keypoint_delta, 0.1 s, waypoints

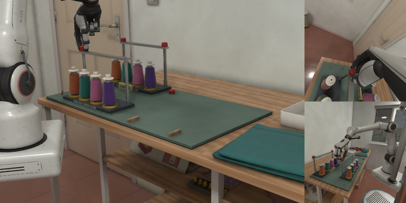R -292 244 1701, -1 100 -1, -35 0 94, 15, tips 18 49 176, 34 88 178, 9 82 176, -14 58 82, -31 59 74. Base. Camera 466, -1 28 96, 100 3 0

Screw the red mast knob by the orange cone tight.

R495499498491500514514500489t509511497i498490497m500499500r500502499l500501498 B500500500
